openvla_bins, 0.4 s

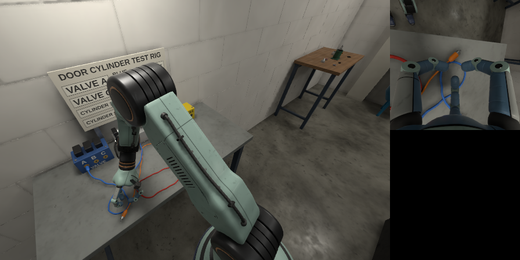R -286 293 642, -13 98 14, -94 -8 -32, 27, tips 0 -22 133, 19 11 133, -19 11 132. Base. Camera 704, 0 -73 -68

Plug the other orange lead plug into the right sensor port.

120 164 110 128 127 129 50 128 128 128 128 128 128 128 128 128 128 128 128
